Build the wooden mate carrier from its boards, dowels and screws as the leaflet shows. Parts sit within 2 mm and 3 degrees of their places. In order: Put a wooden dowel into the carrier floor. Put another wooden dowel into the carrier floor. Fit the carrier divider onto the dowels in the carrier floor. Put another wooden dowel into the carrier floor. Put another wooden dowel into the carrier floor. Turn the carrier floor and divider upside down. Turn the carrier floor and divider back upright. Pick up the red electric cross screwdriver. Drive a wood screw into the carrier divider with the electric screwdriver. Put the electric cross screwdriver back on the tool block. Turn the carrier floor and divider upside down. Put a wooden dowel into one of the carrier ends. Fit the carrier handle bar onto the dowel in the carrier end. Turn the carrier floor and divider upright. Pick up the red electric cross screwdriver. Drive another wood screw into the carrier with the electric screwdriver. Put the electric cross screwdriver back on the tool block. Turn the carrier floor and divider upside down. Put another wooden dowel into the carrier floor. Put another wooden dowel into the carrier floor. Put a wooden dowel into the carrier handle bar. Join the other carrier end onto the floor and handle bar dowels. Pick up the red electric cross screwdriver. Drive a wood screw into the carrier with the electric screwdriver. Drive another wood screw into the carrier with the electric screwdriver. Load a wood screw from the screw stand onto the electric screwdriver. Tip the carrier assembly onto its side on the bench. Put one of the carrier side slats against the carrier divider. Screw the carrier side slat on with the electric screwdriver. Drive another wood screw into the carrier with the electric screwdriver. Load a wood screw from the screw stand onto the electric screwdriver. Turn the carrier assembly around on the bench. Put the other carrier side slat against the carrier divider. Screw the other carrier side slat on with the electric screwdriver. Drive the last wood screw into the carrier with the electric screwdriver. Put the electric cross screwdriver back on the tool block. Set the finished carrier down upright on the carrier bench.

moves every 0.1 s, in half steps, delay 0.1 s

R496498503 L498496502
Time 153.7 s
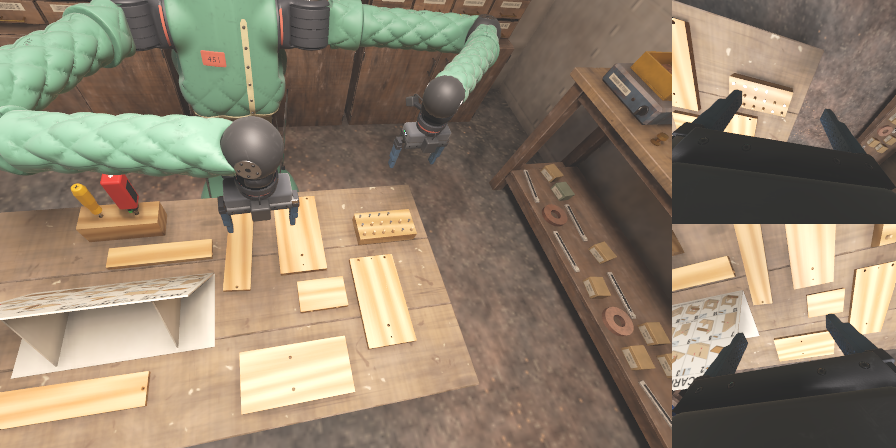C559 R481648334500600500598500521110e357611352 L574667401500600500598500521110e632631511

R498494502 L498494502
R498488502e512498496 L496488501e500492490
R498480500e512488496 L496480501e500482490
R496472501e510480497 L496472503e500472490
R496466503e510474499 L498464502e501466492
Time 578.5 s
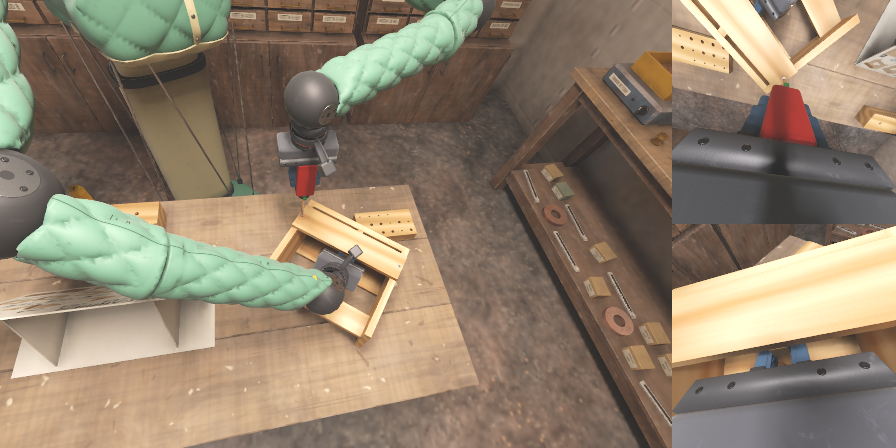C559 R535698345538558572588500453016e418583301 L501647361500600500402500481042e585587453

hold
hold
hold
L496530503
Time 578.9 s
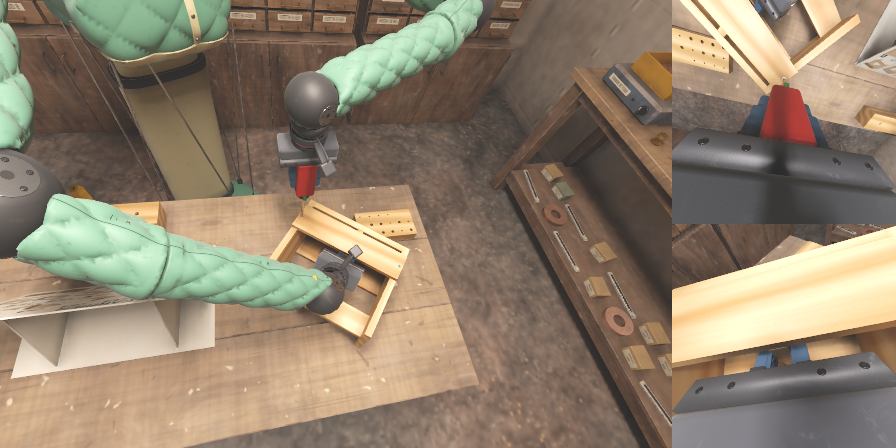C559 R535698345538558572588500453016e418583301 L501647361500600500402500480042e585587453

hold
hold
L496530503
hold
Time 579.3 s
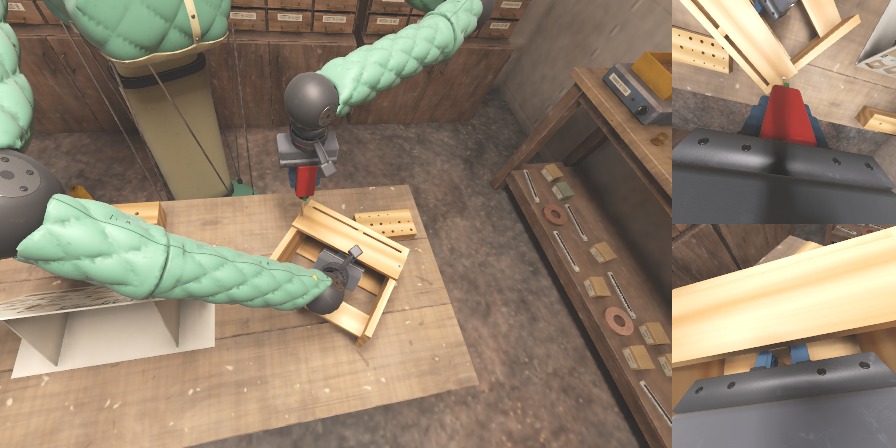C559 R535698345538558572588500453016e418583301 L501647361500600500402500481042e585587454

L496530503
hold
L496530503
hold
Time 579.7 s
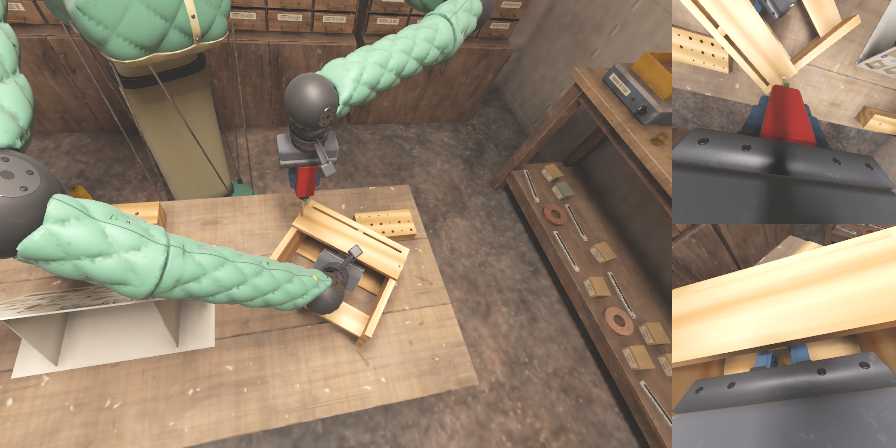C559 R535698345538558572588500453016e418583301 L501648361500600500402500480042e585587454

L496532501
hold
hold
L496532503
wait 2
L496500503
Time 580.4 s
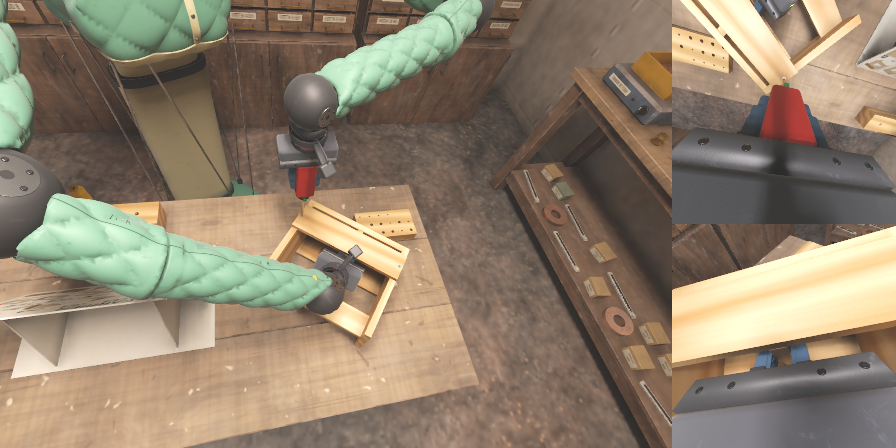C559 R535698345538558572588500453016e418583301 L501648361500600501402500480042e585587453

L494472503
L485462508
L470468517
L445496526e491506477
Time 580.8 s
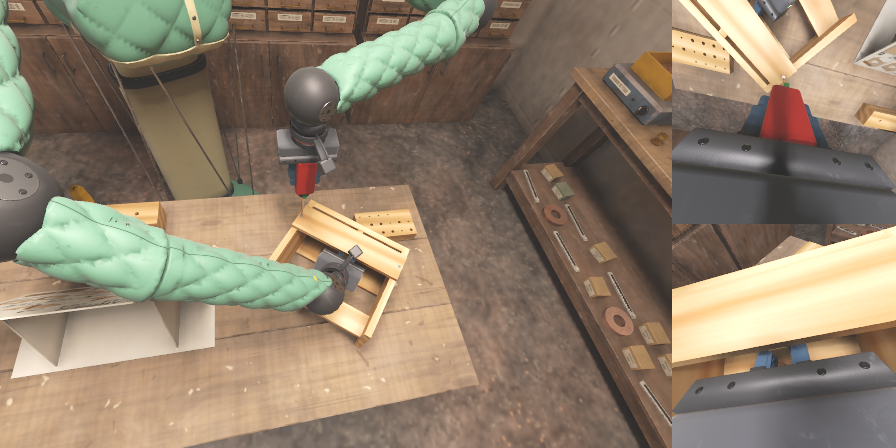C559 R535698345538557573589500454016e417583300 L500643362500600500402500482042e586586453

L418516535e482522462
L394530536e471536444
R496496501 L378534535e461548429
R496482501 L370532526e451550416
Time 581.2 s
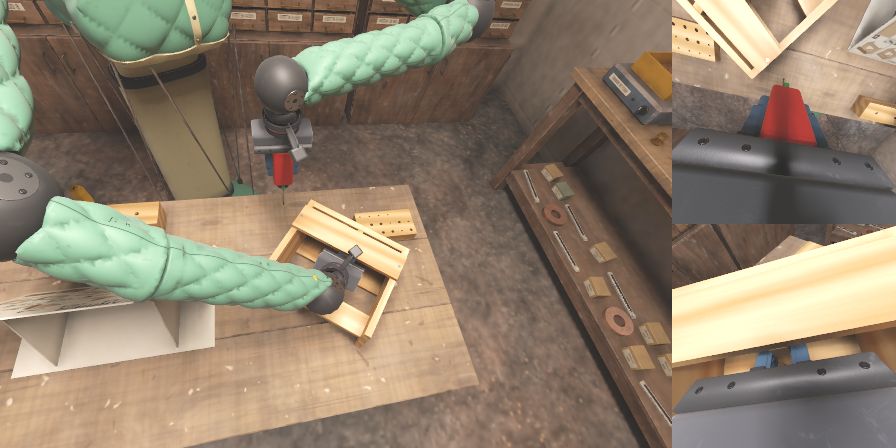C559 R535698345538558572588500453016e417583300 L483648368500600500402500482042e580592442

R496462501 L368530522e442554410
R498426498497498496500 L367524518e435550407
R495392493493496491500 L367522516
R491374483485492480500 L366518512500502500500
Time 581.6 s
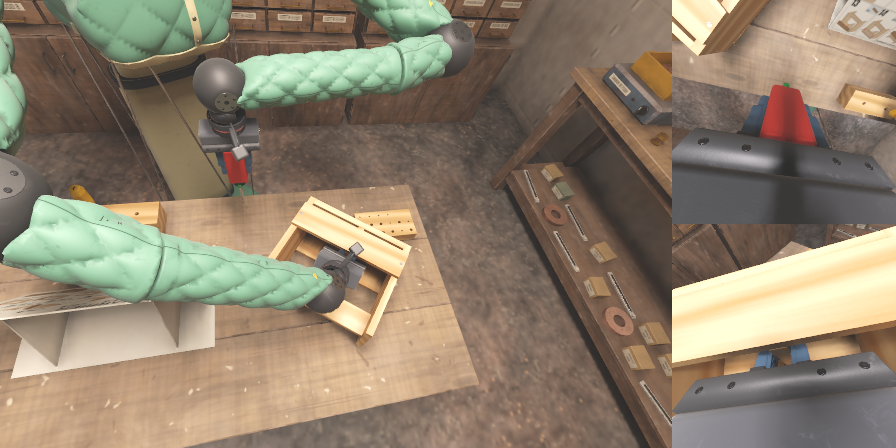C559 R535690345539557572589498454016e414574297 L456654372500600500402500482042e567602422

R488372473475488471500 L362518509
R485388468471484466500 L363516500
R487398466466482465500e463446485 L366512496
R484410464462480461500e462444488 L365510492
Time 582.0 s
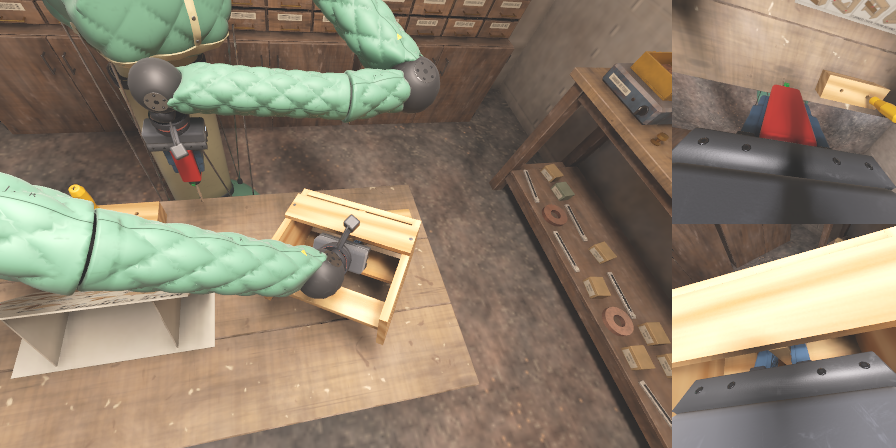C559 R533666340545561565589470466016e402559292 L429658373500600500401500483042e545612401

R486414464458478462500 L369508489
R482422464454476464500 L379506488
R484424464452474465500 L393500488
R482430464449472467500 L417500488
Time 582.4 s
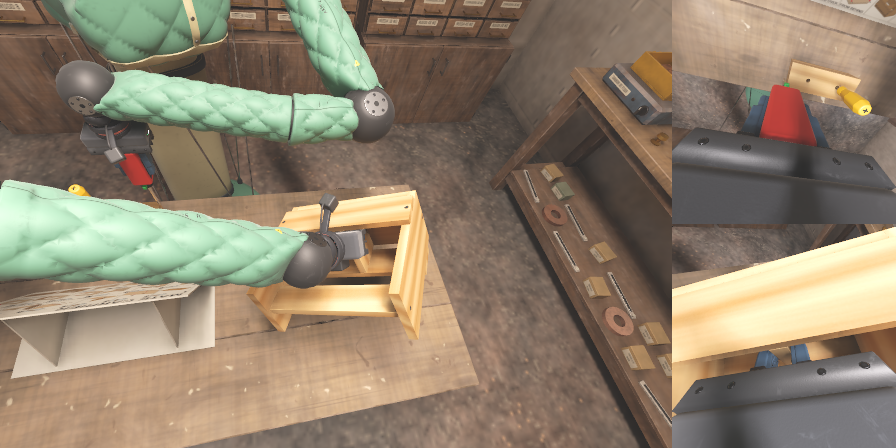C559 R530650332554565553579439494016e391546290 L402660369500600501401501483042e522618386

R481438465447472470500 L440504491
R481442465446470474500e465468497 L469512497
R481446465446468476500e459486494 L492516501
R480448463442466478500e459494494 L502512502
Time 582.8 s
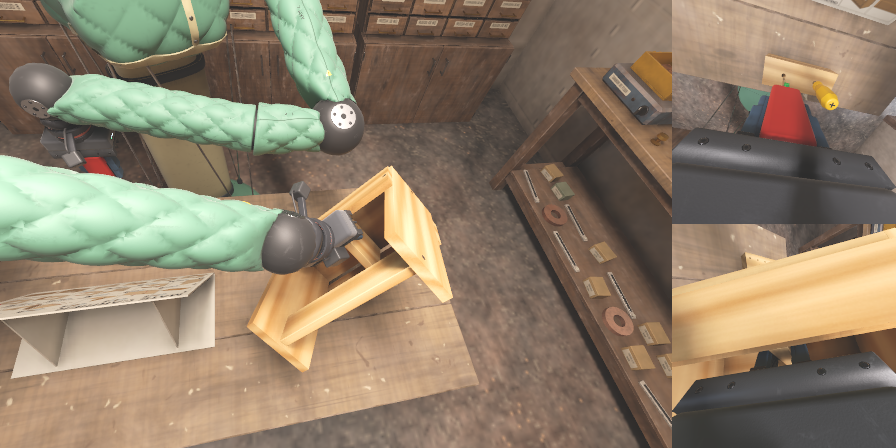C559 R525639324559570540560429536016e383536289 L391663367500600501401500483042e514620383

R477452465442466480500e456504492
R472454462441466483500e454506493
R468458464441464485500e461510494
R466464465440462489500e467500497
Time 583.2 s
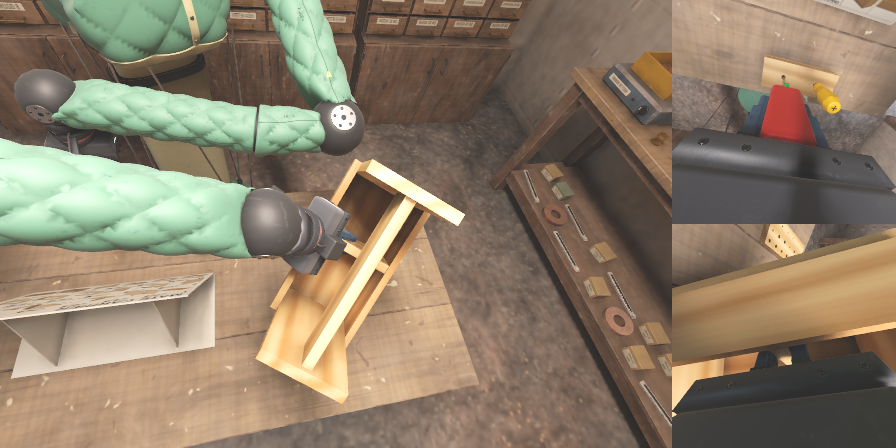C559 R521631315561575525536445575016e373532289 L392664367500600500401500483042e514621383

R465470467440460493500e476484502
R463480469443460496500e478498499
R457490472445462498500e467518495
R450506477458470500500e465524493 L501496504
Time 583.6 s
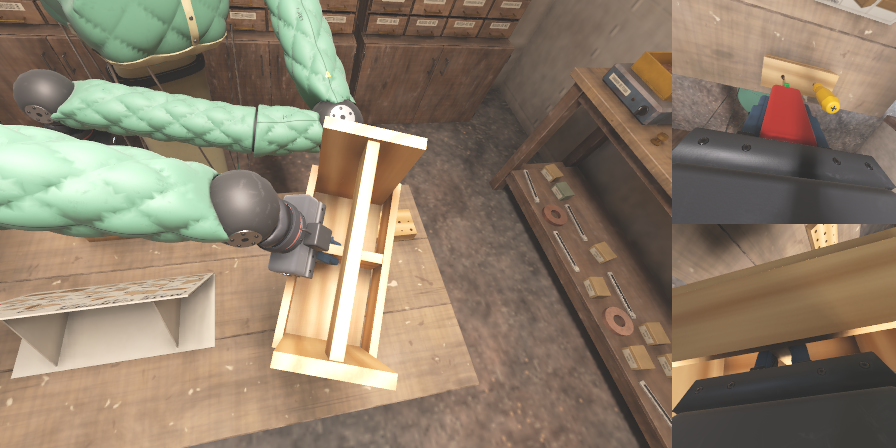C559 R513627308559580510507482598016e366528289 L392664367500600500401500483042e514621383

R445522486472478500500e469520495
R445540496486490500500e475528494
R447556510494496499500e476544491
R449576526e486560490
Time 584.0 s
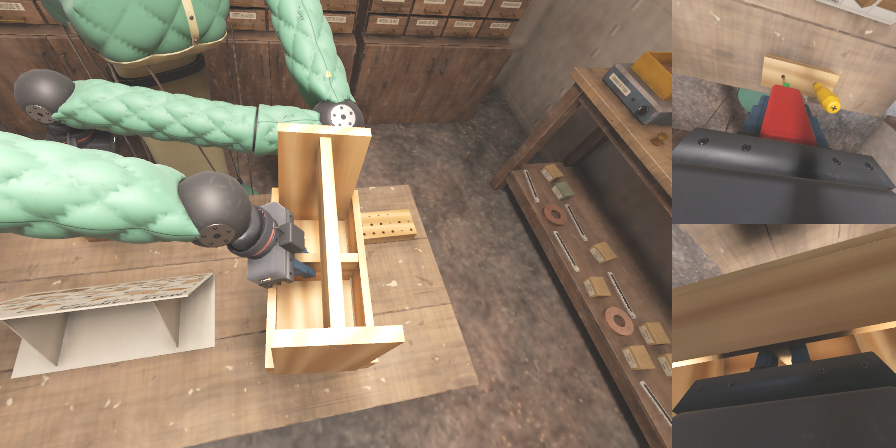C559 R503634305557582503494500600016e359532288 L392664367500600500401500483042e514621383

R453590539e492572489
R459602553e492584487
R463608562e494602489
R466612570e493612491
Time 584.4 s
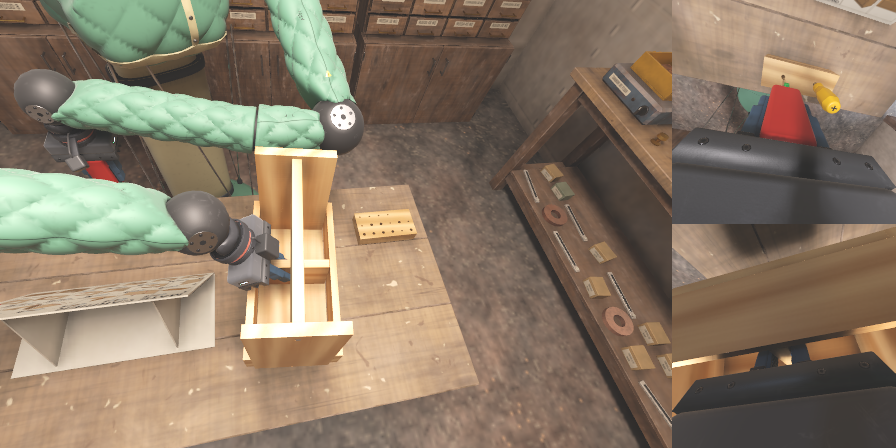C559 R494655312557582503494501600016e356548286 L392664367500600500401500483042e515621384

R471610573e499624496 Le506494499
R475608577e500620502
R479604576e505614507
R483600577
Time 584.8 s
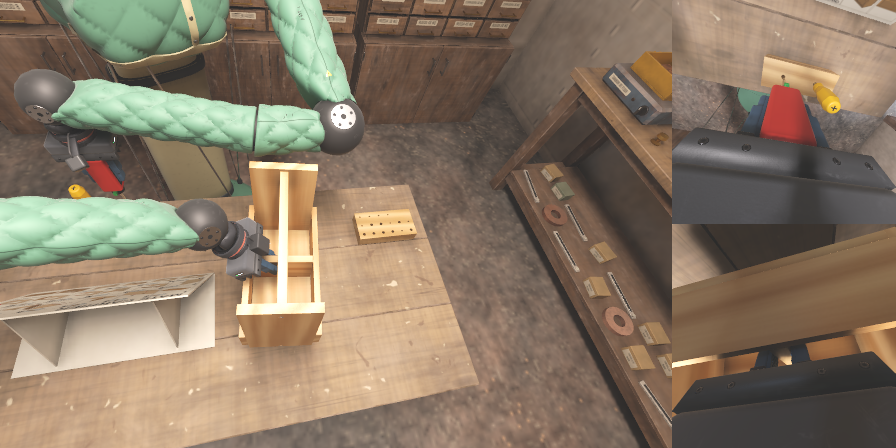C559 R488679326557582503494500600016e356573286 L392664367500600500401500483042e515620383

R488588571
R492568558
R494550541
R497538523
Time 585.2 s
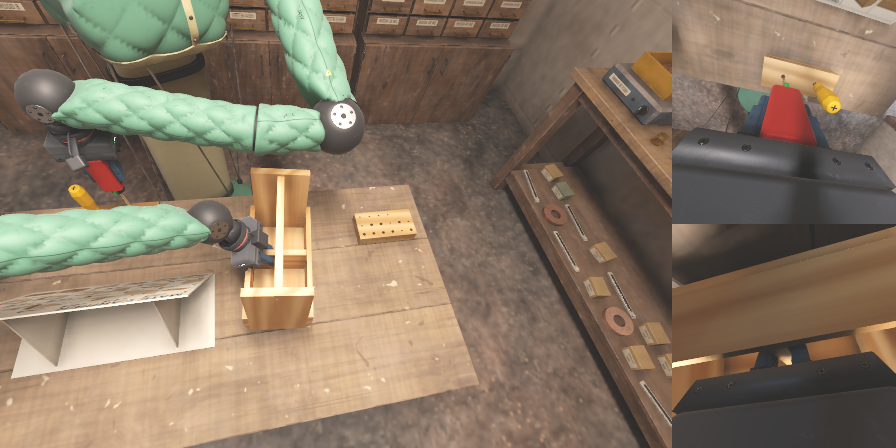C559 R486697338557582503494500600016e357591289 L392664367500600500401500483042e515620383

R500530510
R499522504
R499512504
R499502504
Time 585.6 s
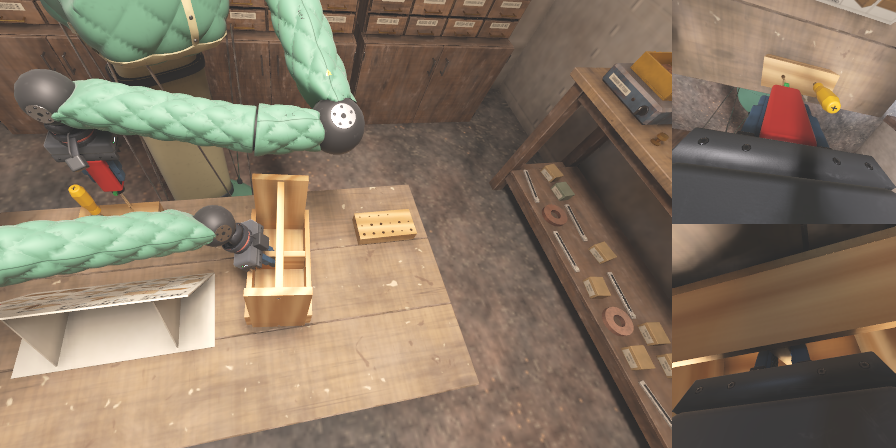C559 R486705340557582504493500600016e357597290 L392664367500600500401500483042e515620383

R500506502500500500524
hold
hold
hold
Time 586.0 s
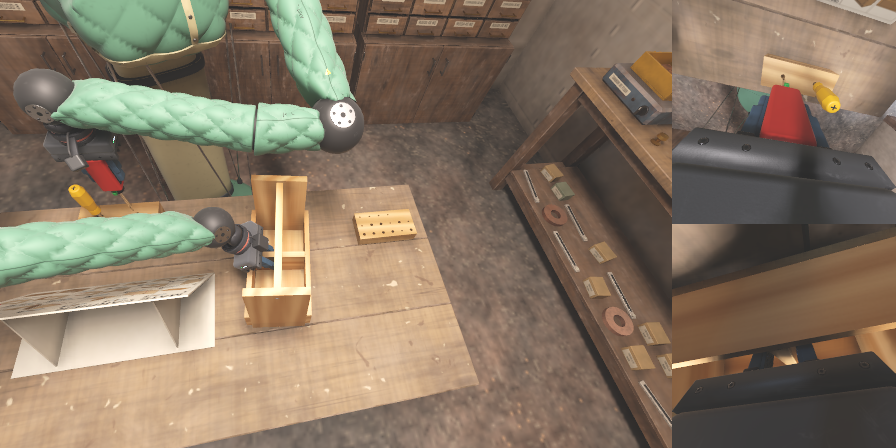C559 R486706340558581504493500600040e357598290 L391664368500600500401500483042e515620383

R496496503
R488484504
R476466504
R460440502e468450489
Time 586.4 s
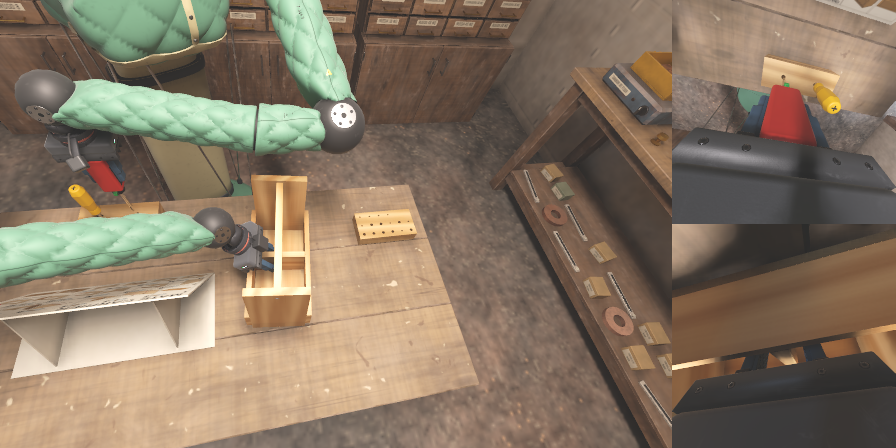C559 R485704340558581504494500600040e354596290 L392664367500600500401500483042e515620383

R445416500
R439396501
R443390500
R460394502
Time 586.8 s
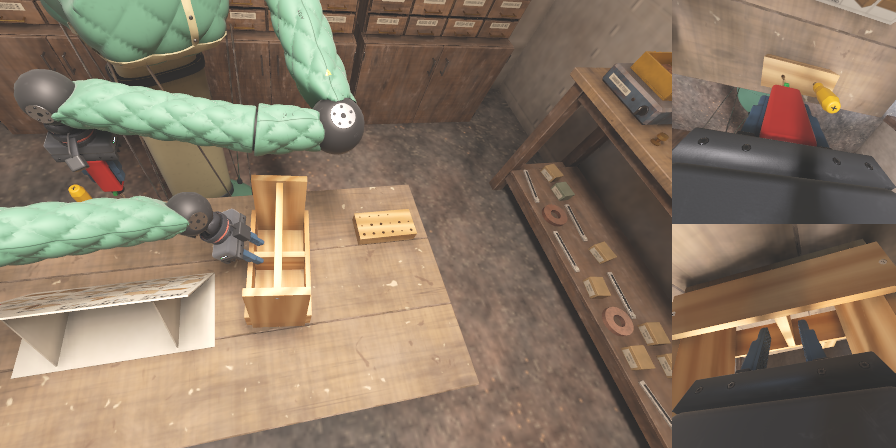C559 R474687339558581503494500600040e341581288 L392664367500600500401500483042e515620383

R478408503
R488432504e485442496
R492454501
R497478505
